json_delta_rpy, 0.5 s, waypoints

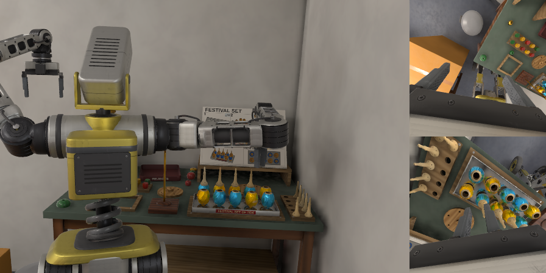R 180 -578 187, 1 0 -100, -47 88 0, 26. L 430 223 423, 0 0 -100, -2 -100 0, 110. Base. Camera -972 -19 547, 94 -27 -20, -27 -96 4

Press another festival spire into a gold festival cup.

{"right": {"position": {"x": -85.3, "y": -81.9, "z": -29.7}, "rotation": {"roll": 0.1, "pitch": 0.4, "yaw": 0.0}}, "left": {"position": {"x": -0.5, "y": -0.4, "z": 0.5}}}
